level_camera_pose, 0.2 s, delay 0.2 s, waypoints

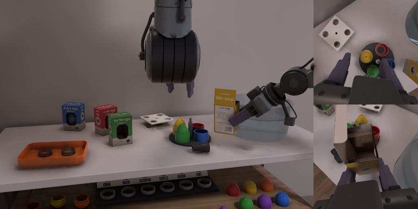R 253 269 867, -61 65 45, 51 -11 85, 48. L 82 201 970, 13 90 42, 86 11 -49, 64. Base. Camera 371, 0 25 97, 100 0 0
R563567467439565545551489585048 L521550492513590542586511451064 B500500500

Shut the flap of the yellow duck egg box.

R556556491440563549522454586044 L521546492524577559560535428064
